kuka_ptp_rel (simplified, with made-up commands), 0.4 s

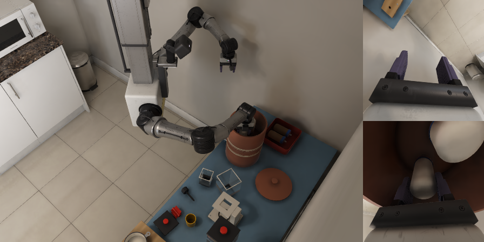R joints 114 34 -116 93 -70 78 141, 562 -187 989, 0 0 -100, 100 3 0, 48. L joints 133 37 -114 105 -57 86 148, 470 170 1129, 0 -1 -100, -100 1 0, 64. Torso joints 241. Base. Camera 360 -1265 2432, -8 62 -78, 100 7 -5

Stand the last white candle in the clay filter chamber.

R: PTP_REL {A1 -0.06, A2 -0.07, A3 0.14, A4 -0.07, A5 -0.03, A6 0.11, A7 -0.85}
R: GRIP(58.9)
